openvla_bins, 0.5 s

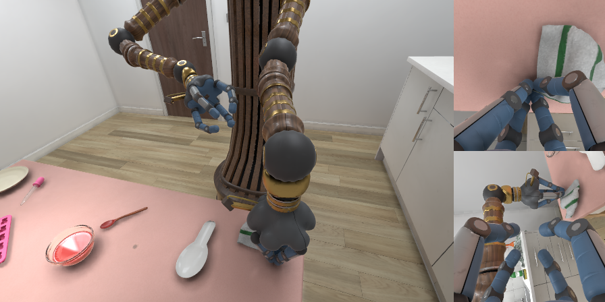R -12 -94 611, 49 66 -57, 57 25 78, 50, tips 0 -35 179, 35 0 179, 0 35 179, -35 0 179. L 115 241 498, 6 83 56, -46 -47 75, 9, tips 0 22 176, 9 5 183, 1 -6 182, -8 5 183. Camera 1309, -7 -82 -56

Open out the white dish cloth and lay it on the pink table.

129 128 128 128 128 128 65 128 128 128 128 128 128 128 128 128 128 128 128 128 120 123 128 128 128 0 128 128 128 128 128 128 128 128 128 129 128 128
